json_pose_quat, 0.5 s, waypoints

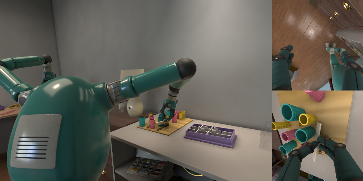R 392 -448 73, 20 28 -94, -52 -78 -34, 0, tips 0 -7 145, 12 7 147, -12 9 147. L 376 379 300, 0 0 -100, 0 -100 0, 126, tips 0 75 145, 12 -74 147, -12 -74 147. Base. Camera -668 -456 404, 98 18 -12, 17 -98 -7
{"right": {"position": [0.392, -0.448, 0.073], "rotation": [0.166, -0.942, 0.286, -0.054], "gripper": 0.000, "thumb": [0.000, -0.007, 0.145], "index": [0.012, 0.007, 0.147], "middle": [-0.012, 0.009, 0.147]}, "left": {"position": [0.376, 0.379, 0.300], "rotation": [0.000, -1.000, -0.001, -0.001], "gripper": 0.126, "thumb": [0.000, 0.075, 0.145], "index": [0.012, -0.074, 0.147], "middle": [-0.012, -0.074, 0.147]}, "base": [0.000, 0.000, 0.000]}

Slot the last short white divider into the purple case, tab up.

{"right": {"position": [0.389, -0.454, 0.090], "rotation": [0.172, -0.949, 0.261, -0.051], "thumb": [0.000, 0.006, 0.139], "index": [0.012, -0.003, 0.142], "middle": [-0.012, -0.004, 0.142]}}
